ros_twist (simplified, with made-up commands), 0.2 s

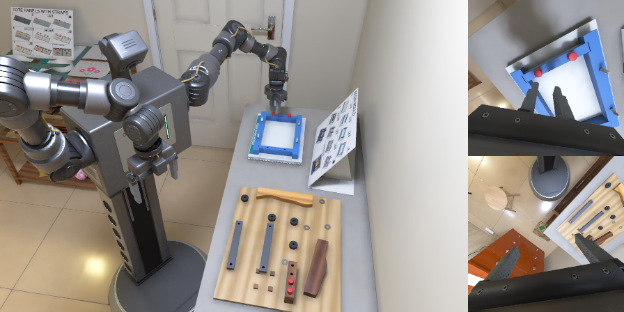R 364 -130 495, 0 0 -100, 0 100 0, 110. L 30 776 106, 0 0 -100, 99 -10 0, 30. Base. Camera 1043 -508 1282, -53 52 -67, 71 70 -1

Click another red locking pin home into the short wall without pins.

right_twist: {linear: {x: 0.000, y: 0.000, z: 0.000}, angular: {x: 0.00, y: 0.00, z: 0.00}}
right_gripper: {position: 0.110}
left_twist: {linear: {x: 0.192, y: -0.171, z: 0.013}, angular: {x: 0.01, y: 0.00, z: 0.03}}
left_gripper: {position: 0.036}
cmd_vel: {linear: {x: 0.000, y: 0.000}, angular: {z: 0.00}}
